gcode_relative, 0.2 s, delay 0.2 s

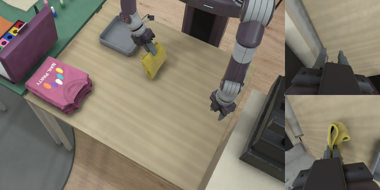R 313 -94 126, 2 56 -83, 3 -83 -56, 10. L 462 293 145, 0 0 -100, -50 -87 0, 41. Base. Camera 1090 299 1300, -42 -24 -88, -50 87 0

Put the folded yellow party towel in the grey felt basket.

T1 G91 G1 X-13.0 Y-13.2 Z9.7 A0.9 B-0.1 C-0.1 S5.6
